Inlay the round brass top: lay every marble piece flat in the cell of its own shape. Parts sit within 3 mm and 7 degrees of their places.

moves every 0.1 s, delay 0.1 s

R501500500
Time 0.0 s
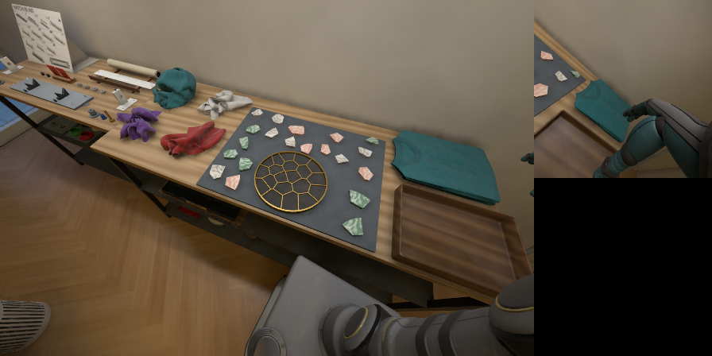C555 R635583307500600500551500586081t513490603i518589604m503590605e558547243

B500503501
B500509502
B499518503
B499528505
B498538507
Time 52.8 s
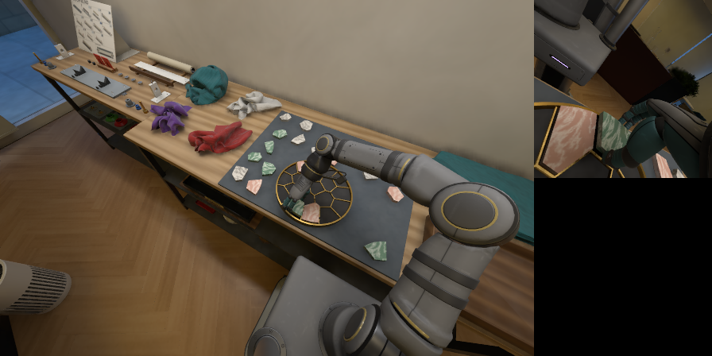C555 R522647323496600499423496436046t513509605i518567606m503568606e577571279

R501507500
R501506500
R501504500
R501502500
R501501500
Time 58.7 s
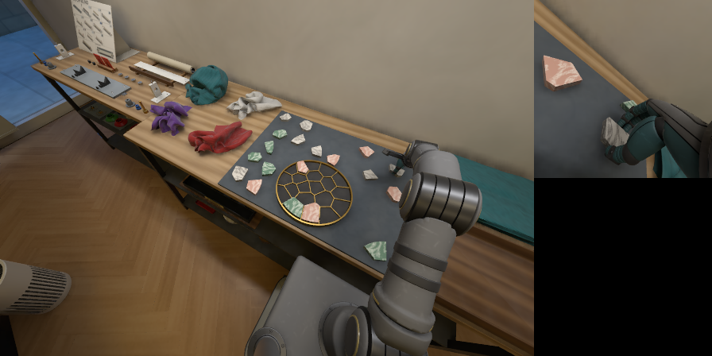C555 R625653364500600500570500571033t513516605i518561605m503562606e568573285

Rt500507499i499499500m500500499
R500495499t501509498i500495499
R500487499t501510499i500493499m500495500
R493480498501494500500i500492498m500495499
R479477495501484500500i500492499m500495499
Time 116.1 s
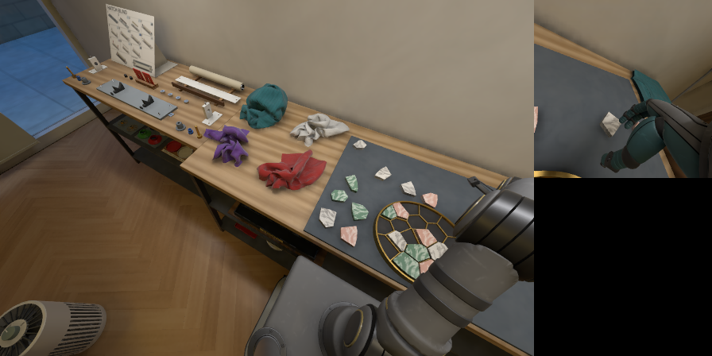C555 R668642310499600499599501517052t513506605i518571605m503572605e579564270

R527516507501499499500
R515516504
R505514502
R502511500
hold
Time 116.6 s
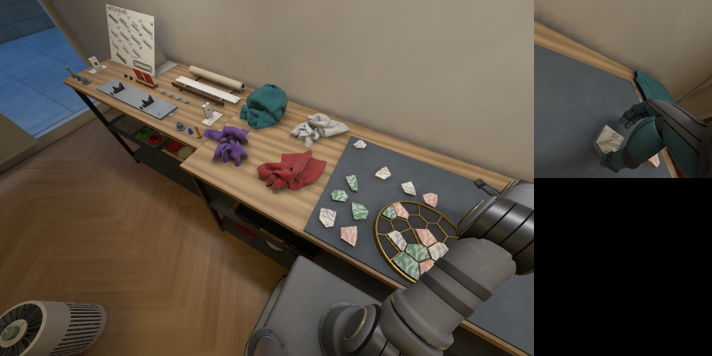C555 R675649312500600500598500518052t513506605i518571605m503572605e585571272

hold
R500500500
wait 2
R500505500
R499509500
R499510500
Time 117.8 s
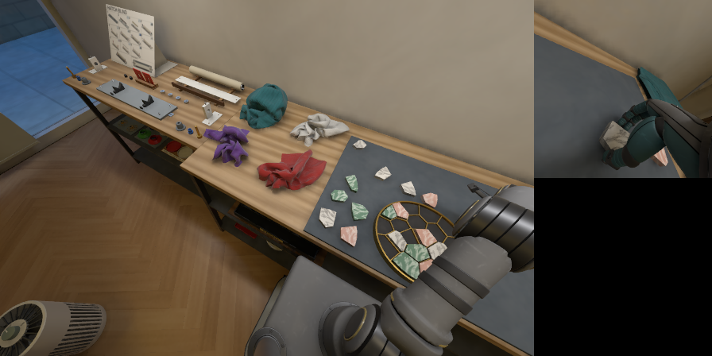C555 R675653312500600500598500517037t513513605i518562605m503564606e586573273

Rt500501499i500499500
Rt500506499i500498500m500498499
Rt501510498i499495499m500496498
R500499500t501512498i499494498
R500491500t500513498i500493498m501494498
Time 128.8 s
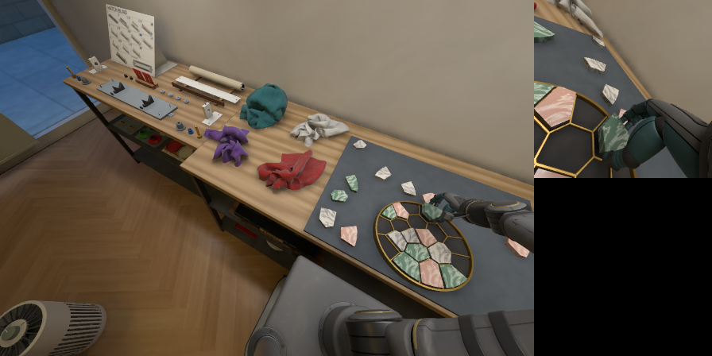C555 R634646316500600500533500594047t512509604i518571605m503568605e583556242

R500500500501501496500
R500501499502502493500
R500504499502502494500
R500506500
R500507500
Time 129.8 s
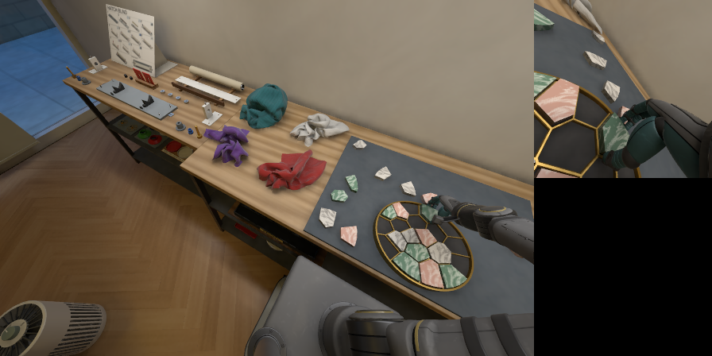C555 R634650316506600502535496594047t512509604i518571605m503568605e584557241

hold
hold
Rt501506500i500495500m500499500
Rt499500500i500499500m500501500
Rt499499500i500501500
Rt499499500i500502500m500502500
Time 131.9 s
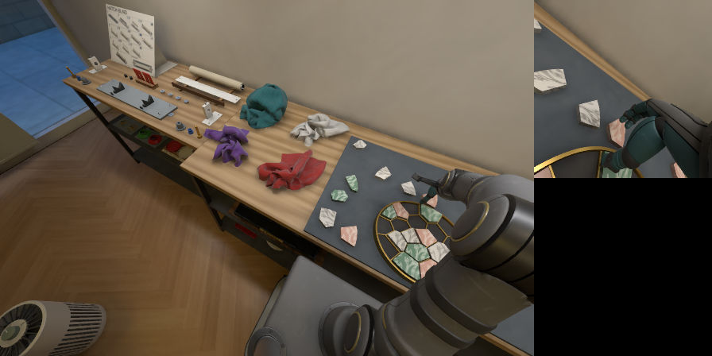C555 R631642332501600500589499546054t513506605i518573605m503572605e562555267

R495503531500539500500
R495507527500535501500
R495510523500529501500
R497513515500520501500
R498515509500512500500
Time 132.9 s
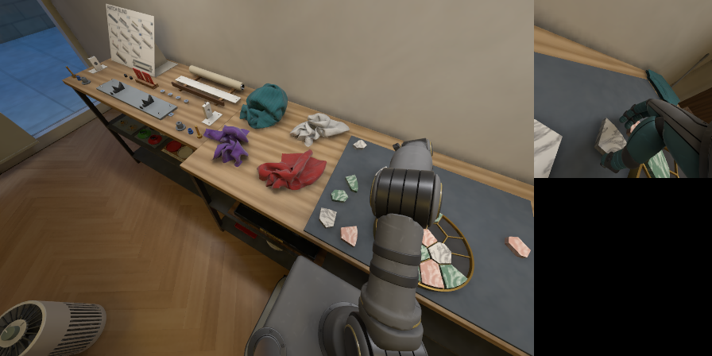C555 R629649343500600500600500497054t513506605i518573605m503572605e555571287

R501505499
R501510499
R501511499500499501500
R501508500t500503500i500497500m500497500
Rt500508500i500491500m500492500
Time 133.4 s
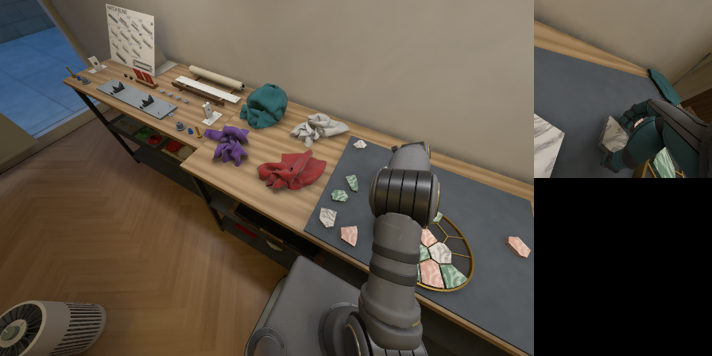C555 R629653343500600500600500498053t513506605i518572605m503572605e555572288

Rt500512500i500488500m500488500
Rt500508500i500492500m500492500
Rt500503500i500498500m501500500
Rt501507499i500497499m500501499
R500498499t501511498i500495499m500500499
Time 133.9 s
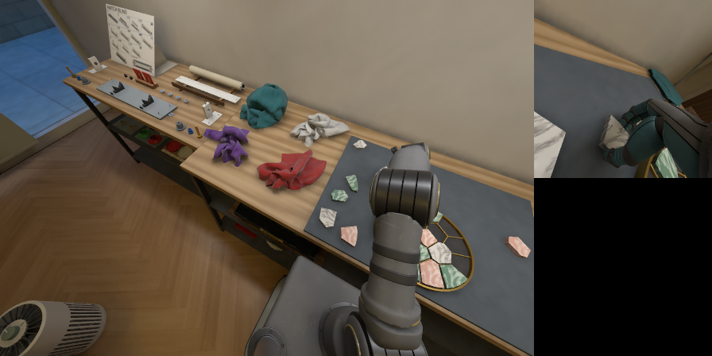C555 R629653343499600500600501498039t513514605i518565605m503565605e555573288

R500491499t501510498m500498499
R500482498500498500500t500510498i499491499m500495499
R499478494500487500500
R497479488500474500500
R495483482500463500500t501511499
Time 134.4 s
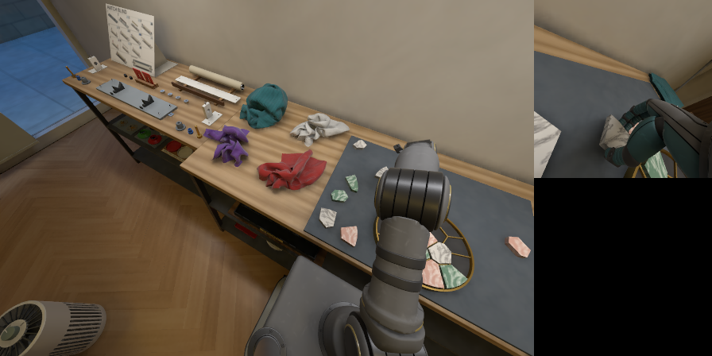C555 R628647341500600500599500513038t512514604i517564605m503564605e555566282

R493486480500458500500
R493490480500457501500
R493491480500458501500
R494493481501460500500e530485454
R494493481501460500500e528491459
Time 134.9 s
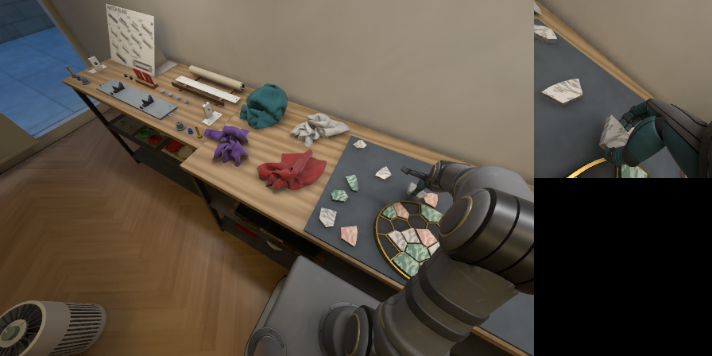C555 R625642332500600499570501572038t512514605i517564605m503564605e566553261

R495495482500460500500
R495496482500459501500
R494499483501461501500
R495501486502465502500
R496505489502473502500
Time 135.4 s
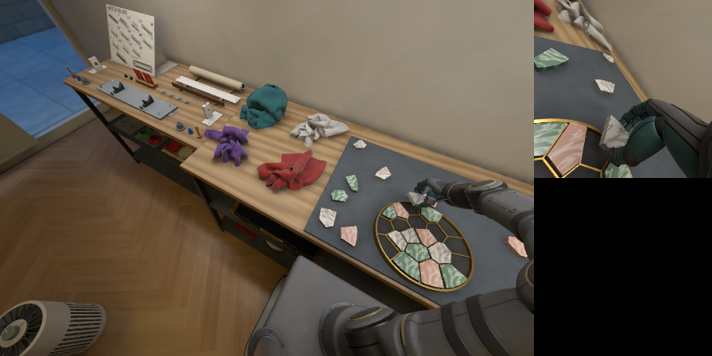C555 R622641324501600499515501599038t512514605i517564605m503564605e577553247

R498509493501482502500
R498510496500491501500
R499510499
R500508500
hold
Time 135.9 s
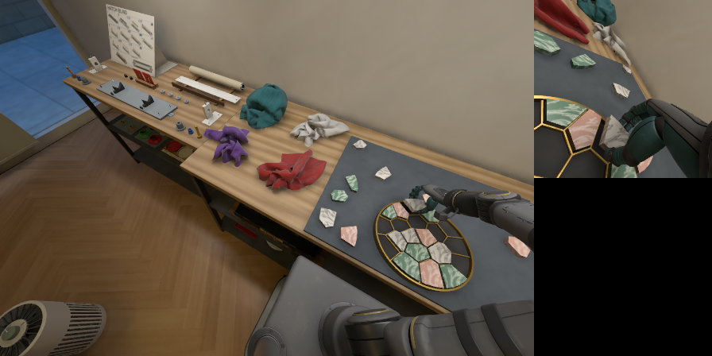C555 R621646322500600500499500600038t512514605i517564605m503564605e583556245

R500501500500500500500
hold
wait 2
R500501499503500501500
R500502499506500501500
R500505499505500501500
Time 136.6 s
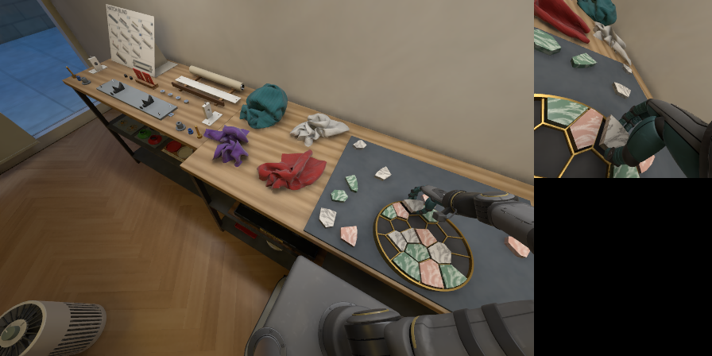C555 R621646322499600502499498600038t512514605i517564605m503564605e584557244

R500506499
R500507500
R500506500t500511498m500497500
R500504500
R500503499
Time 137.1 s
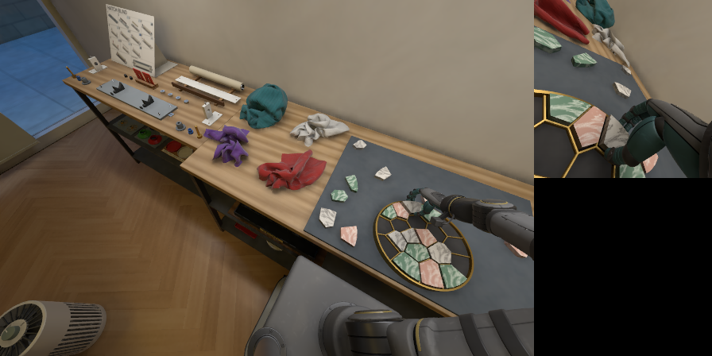C555 R621649322499600505499495600038t512514605i517564605m503564605e586558243

hold
hold
hold
Rt501508499i500494499m500498499
Rt500503500i500498500m500499500
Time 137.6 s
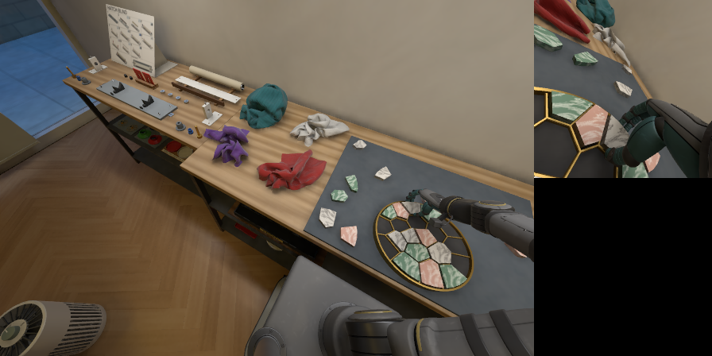C555 R621650321499600505499495600038t512514604i517564605m503564605e586558243

Rt500499500i500501500m500501500
Rt500499500i500501500m500501500
Rt500498500i500502500m500502500
Rt500498500i500502500m500503500
Rt500497500i500503500
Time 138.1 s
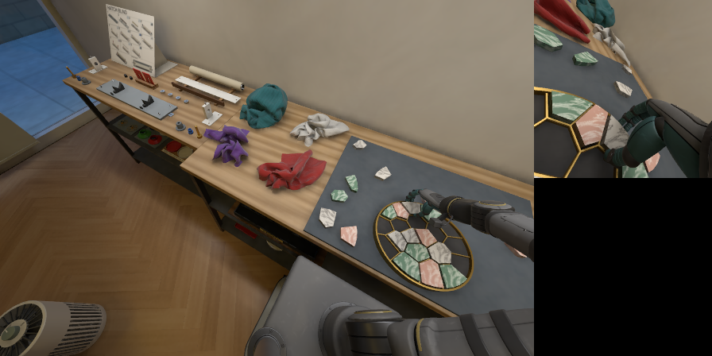C555 R621650321499600505499495600042t512512605i517567605m503566605e586558243

Rt500498500i500501500m500502500
R500498501
R499490505500502500500t501500500
R497482512501505501500t501498500i500502500m501503500
R492479530502513502500t501492500i500508500m501509500
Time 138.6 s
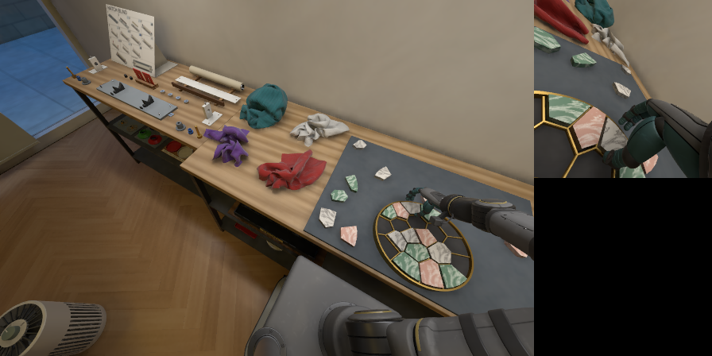C555 R620647323499600506502495600046t512510605i518568605m503568605e584557244

R487481548503520503500
R483487561503526504500m500506500
R482491565503527505500
R481494566503528505500
R481496568503529505500e464512556
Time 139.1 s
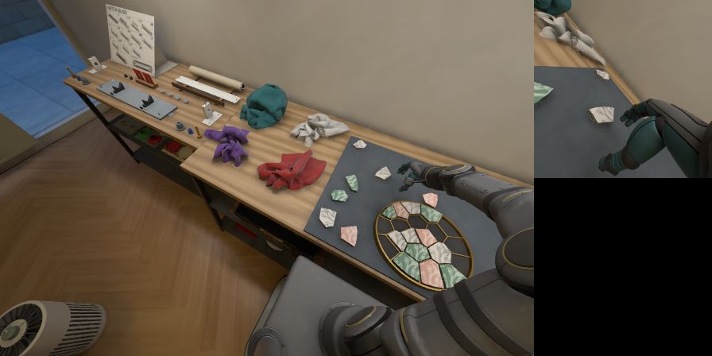C555 R612641352494599511543493590062t513502605i518576605m504577605e574557261

R480498569503530506500e459520559
R481501569503530506500
R482502569503529506500
R482504568502528505500
R483507561502526505500
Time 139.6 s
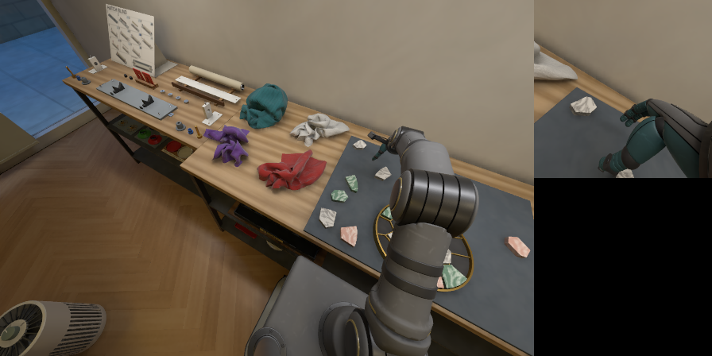C555 R605641381490598518577496564062t513502605i518576605m504577605e557572288

R484511553501522504500
R488515538501516504500
R492518524501511503500
R496516512
R499513505
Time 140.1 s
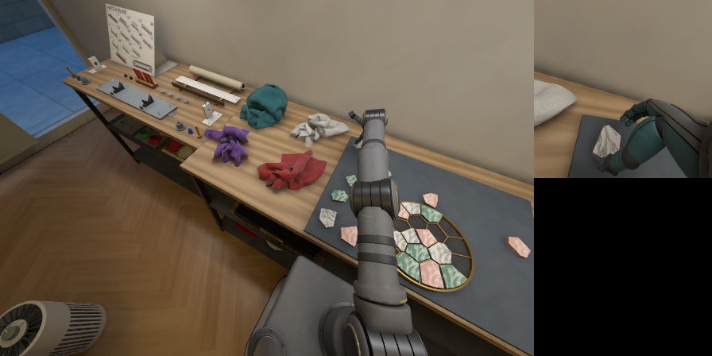C555 R599648398489597521590501543062t513502605i518576605m504577605e558598299

R501508501
hold
hold
hold
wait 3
R501499499
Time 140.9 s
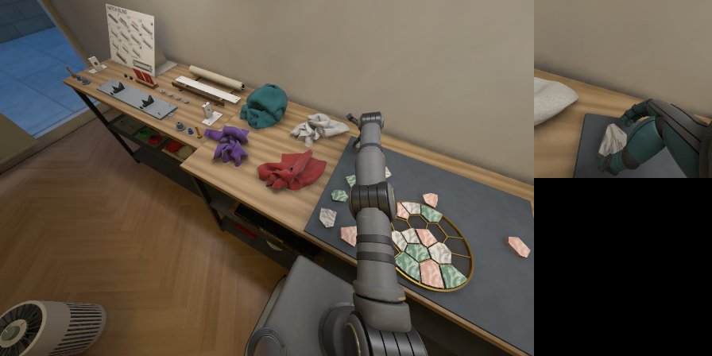C555 R599650398489597522590500543062t513502605i518576605m504577605e558599299

hold
R500499499
hold
hold
R500504500
R500508500
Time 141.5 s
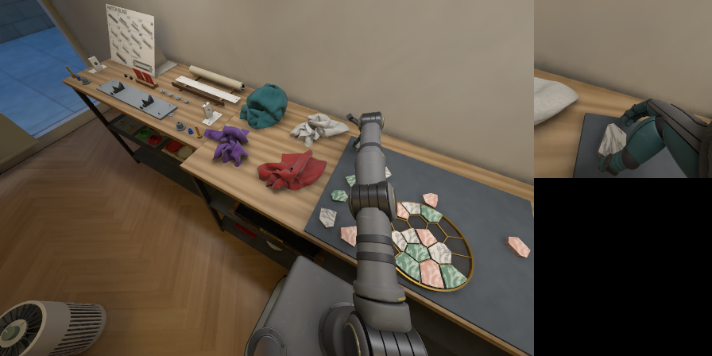C555 R599650398489597522590500543062t513502605i518576605m504577605e558599299

R500510500
R500507500t500502500i500498500m500497500
R500504499t500508500i500492500m500492500
Rt500512500i500489500m500488500
Rt500511500i500489500m500489500
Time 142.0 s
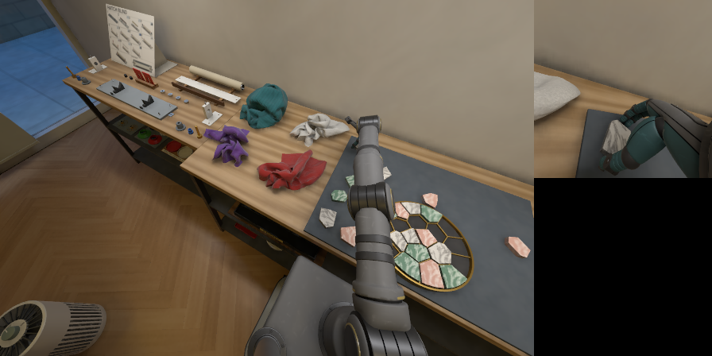C555 R599653398489597522590500543053t513506605i518572606m504572605e557600300

Rt500501500i500501500m500501500
Rt500505500i500499500m500502500
Rt500510499i500497499m500501499
Rt500509499m500498499
R501498500t501511499i500492499m500495499
R501490500i500490499m500494499
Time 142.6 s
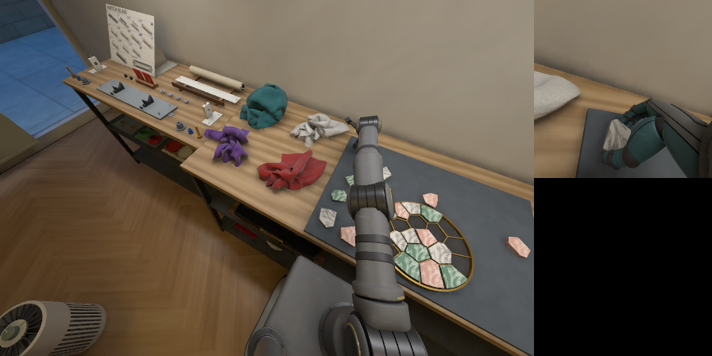C555 R599653398489597522590500543047t513510604i518570605m504570605e557600300

R501482498500499499500
R502478489500491497500
R503479478499482495500
R504483467498472494500
R503486459497465493500
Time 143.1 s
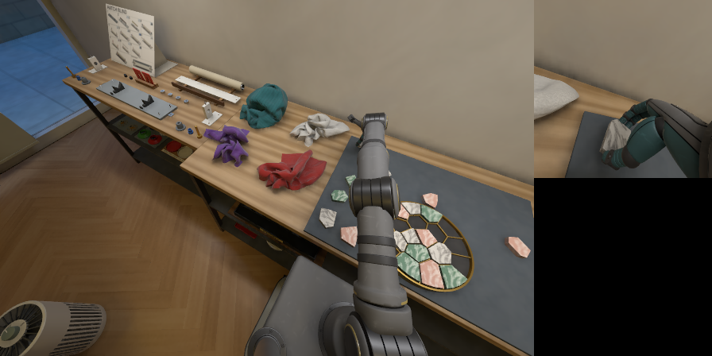C555 R600646393491598520583497556046t513510605i518569605m504568605e555583295

R504490455497461493500
R503491453496459493500
R504492453496458493500
R504491453496458494500
R505492453496458495500
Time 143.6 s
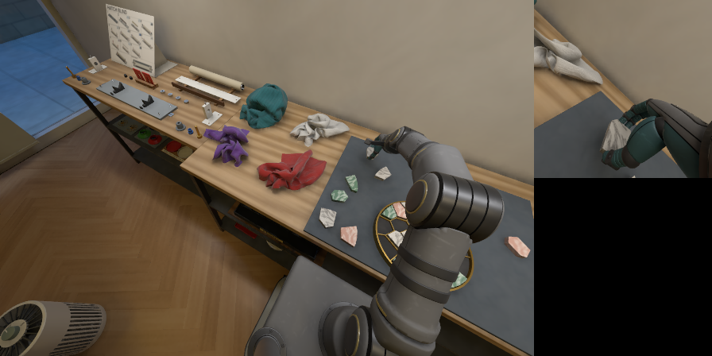C555 R601642372494599509534494594046t513510605i518569605m504568605e573564274

R505493454495458497500
R506495454495457498500
R506496453495457499500
R506497453494457500500
R505498453494458501500
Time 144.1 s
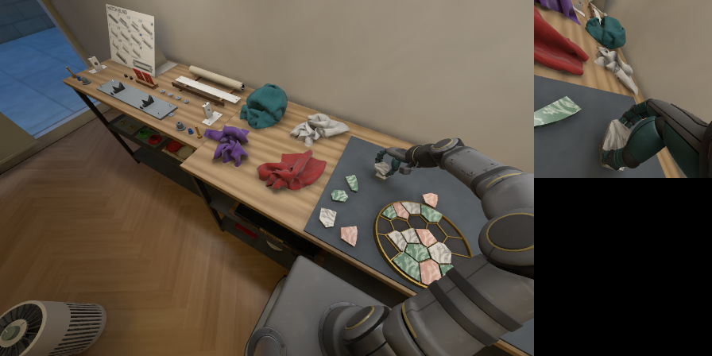C555 R603639351498600499467500594046t513510605i518569605m504568605e586564261

R505499453493458502500
R506499452493458503500
R506500452492458504500
R506501452492459505500
R506503453491459505500
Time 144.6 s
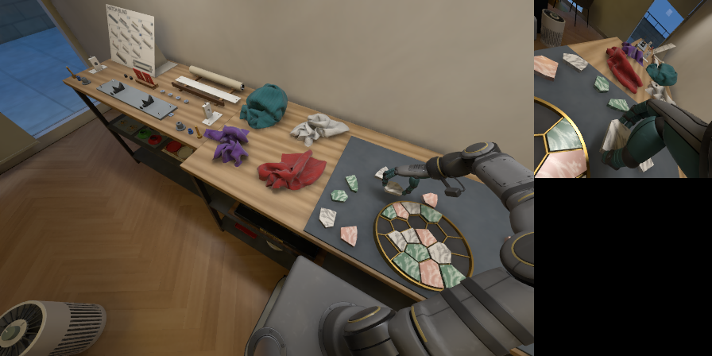C555 R605639327500599487412506547046t513510605i518569605m504568605e592569259

R506504454491460505500
R505506458492464506500
R504508464493470506500
R503510474494478505500
R502512484496486503500
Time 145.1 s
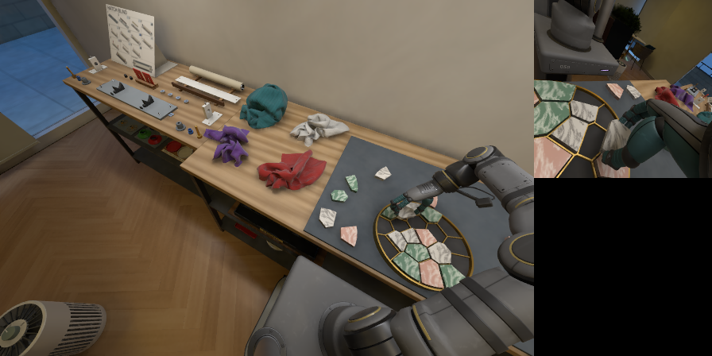C555 R607642309502598478400501494046t513510605i518569605m504568605e595572260

R501513492
R501511496
R501508499499500500500
hold
hold
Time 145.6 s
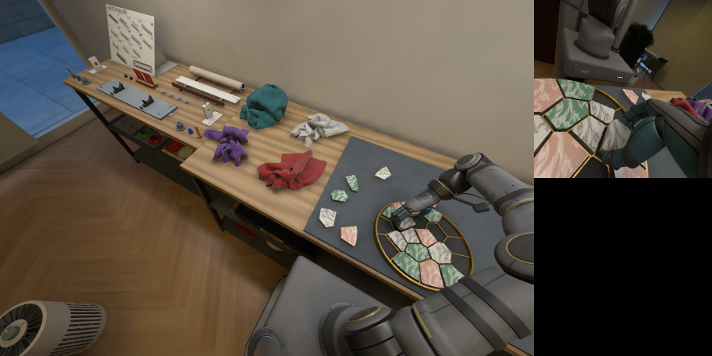C555 R607646307503597476401500489046t513510605i518569605m504568605e596574261

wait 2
R501500499500500501500
R501501499500500503500
R501504500
R501506500
R500507500
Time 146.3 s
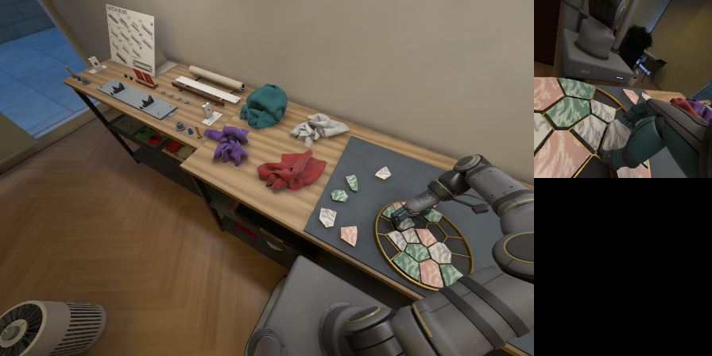C555 R607647307500597476401497489046t513510605i518569605m504568605e597576261

R500507500
R500505500
R500503500
hold
hold
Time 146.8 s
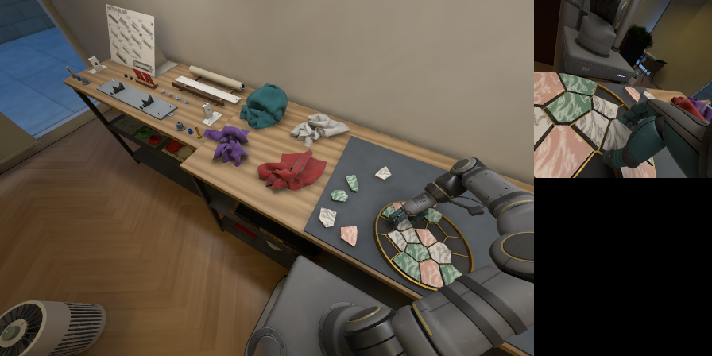C555 R607650307500597476401497489046t513510605i518569605m504568605e598577261

R501500500
hold
Rt500506500i500496500m500498500
Rt500499500i500499500m500499500
Ri500501500m500501500
Rt500498500i500502500m500502500
Rt500498500i500502500m500503500
Rt500497500i500503500m500503500
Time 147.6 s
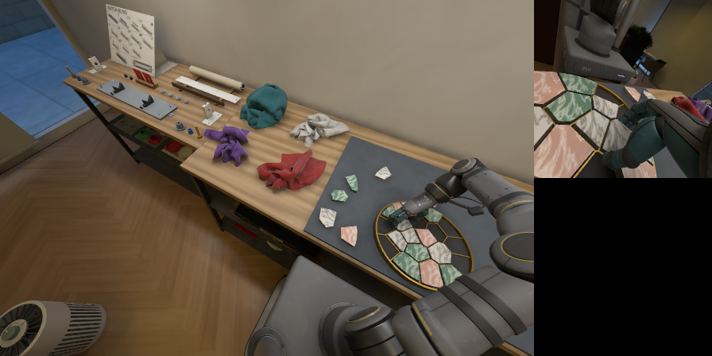C555 R607650307500597476401497489051t513507605i518571605m504570605e598577261

hold
hold
R500495500502500500500m500501500
R500488499505500500500
R500481498510500500500t500497500i500503500m500504500
R500479498515500500500
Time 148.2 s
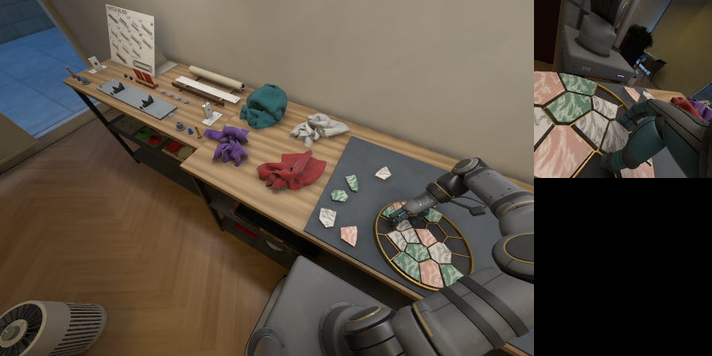C555 R607647307500598480401498489055t513505605i518573605m504573605e597574258

R500482498516500500500i500503500
R500487498513500500500
R500492499508500500500
hold
hold
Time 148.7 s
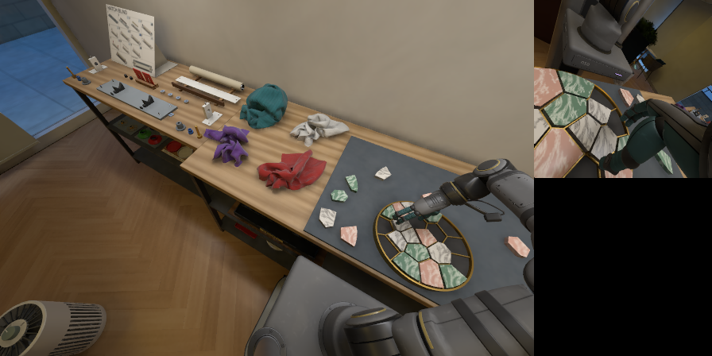C555 R607641307500600499401500488061t513503605i518576605m503576605e594567251

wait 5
R500500500
hold
hold
B498497500
B493486500
B486471500
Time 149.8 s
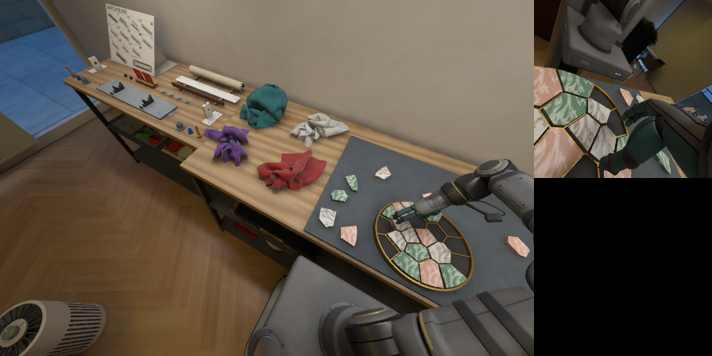C555 R607641307501600499401501488061t513503605i518576605m503576605e595567250

B480459500
R502500498501500501500 B476453499
B476453499
B479458500
B484467500
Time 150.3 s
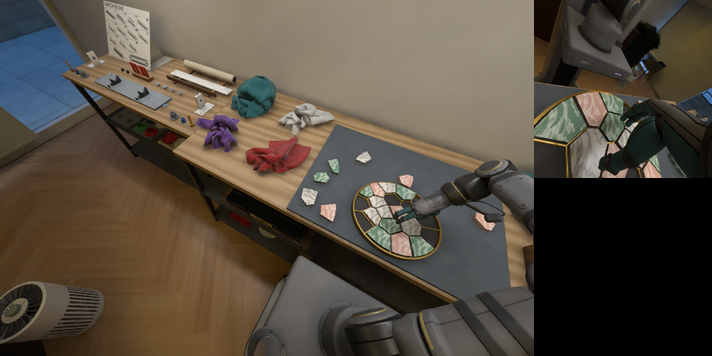C555 R607641308500600500401500488061t513503605i518576605m503576605e594568252

B491481500
hold
hold
hold
R501499499
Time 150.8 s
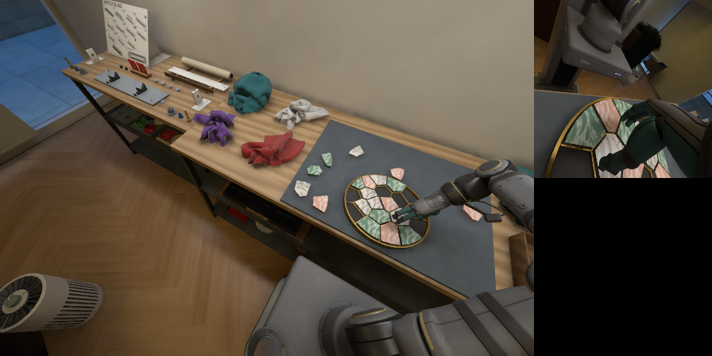C555 R607641307500600500401500488061t513503605i518576605m503576605e595568251

hold
hold
hold
R492493507500503500500
R483488516500507500500
R468487529500513500500
